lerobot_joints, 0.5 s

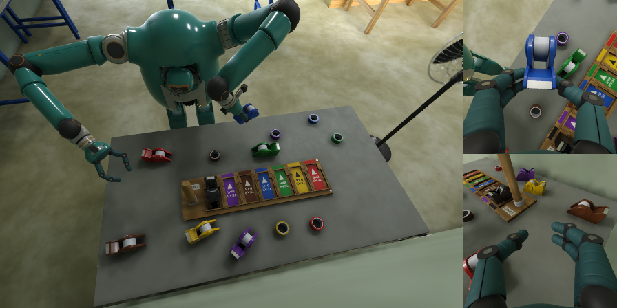R joints 39 92 -43 116 109 -15 64, 508 -268 136, 63 60 -50, 68 -73 -1, 37, tips 0 -28 146, 12 26 146, -12 27 147. L joints 134 56 -115 107 -56 94 90, 369 216 222, -27 40 -88, 87 50 -3, 38, tips 0 27 145, 12 -28 146, -12 -28 146. Torso joints 472. Base. Camera 915 56 879, -49 12 -87, 19 98 3
{"right_j1.pos": 38.8, "right_j2.pos": 92.1, "right_j3.pos": -42.7, "right_j4.pos": 116.3, "right_j5.pos": 109.2, "right_j6.pos": -14.7, "right_j7.pos": 64.0, "right_grip.pos": 29, "right_thumb_x.pos": 0.0, "right_thumb_y.pos": -27.5, "right_thumb_z.pos": 145.7, "right_index_x.pos": 11.5, "right_index_y.pos": 26.0, "right_index_z.pos": 146.5, "right_middle_x.pos": -11.5, "right_middle_y.pos": 26.6, "right_middle_z.pos": 146.9, "left_j1.pos": 134.2, "left_j2.pos": 55.8, "left_j3.pos": -115.3, "left_j4.pos": 107.0, "left_j5.pos": -55.6, "left_j6.pos": 94.1, "left_j7.pos": 90.4, "left_grip.pos": 30, "left_thumb_x.pos": 0.0, "left_thumb_y.pos": 27.5, "left_thumb_z.pos": 144.8, "left_index_x.pos": 11.5, "left_index_y.pos": -27.9, "left_index_z.pos": 146.4, "left_middle_x.pos": -11.5, "left_middle_y.pos": -28.0, "left_middle_z.pos": 146.2, "t1.pos": 471.5, "forward.pos": 0.0, "left.pos": 0.0, "turn_left.pos": 0.0}

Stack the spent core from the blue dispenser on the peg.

{"right_j1.pos": 38.8, "right_j2.pos": 92.4, "right_j3.pos": -42.5, "right_j4.pos": 116.4, "right_j5.pos": 109.4, "right_j6.pos": -14.6, "right_j7.pos": 64.0, "right_grip.pos": 29, "right_thumb_x.pos": 0.0, "right_thumb_y.pos": -27.5, "right_thumb_z.pos": 145.8, "right_index_x.pos": 11.5, "right_index_y.pos": 25.8, "right_index_z.pos": 146.2, "right_middle_x.pos": -11.5, "right_middle_y.pos": 27.0, "right_middle_z.pos": 147.0, "left_j1.pos": 134.0, "left_j2.pos": 52.6, "left_j3.pos": -108.4, "left_j4.pos": 113.0, "left_j5.pos": -69.2, "left_j6.pos": 91.3, "left_j7.pos": 61.0, "left_grip.pos": 19, "left_thumb_x.pos": 0.0, "left_thumb_y.pos": 3.5, "left_thumb_z.pos": 135.2, "left_index_x.pos": 11.5, "left_index_y.pos": -7.9, "left_index_z.pos": 140.4, "left_middle_x.pos": -11.5, "left_middle_y.pos": -8.0, "left_middle_z.pos": 140.2, "t1.pos": 470.9, "forward.pos": 0.0, "left.pos": -0.1, "turn_left.pos": 0.0}
